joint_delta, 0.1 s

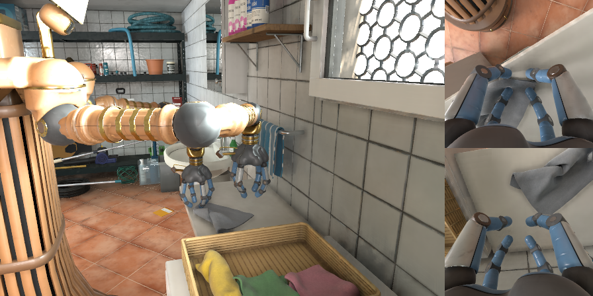R joints 48 94 -94 105 93 -85 21, 676 -228 165, 0 0 -100, 82 57 0, 48, tips 0 -34 179, 34 0 179, 0 34 179, -34 0 179. L joints 34 81 -105 118 75 -81 6, 542 51 20, 0 0 -100, -18 98 0, 48, tips 0 34 179, 34 0 179, 0 -34 179, -35 0 179. Torso joints 278. Base. Camera 252 -1242 611, 29 92 -25, 95 -30 -1

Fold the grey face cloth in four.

R493496498496497501481499i500500500m501500500r500500500 L499501500499503497500499t500500500i500500500m499500500r499500501 B500500500
